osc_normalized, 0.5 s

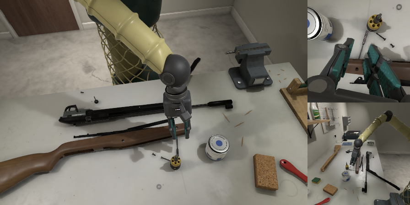R 758 -626 112, 24 -14 -96, -80 -59 -12, 30. Camera 907 -932 739, -37 45 -81, 80 60 -4

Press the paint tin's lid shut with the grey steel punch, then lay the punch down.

[0.080, -0.141, -0.443, 0.224, 0.360, -0.005, 0.46]
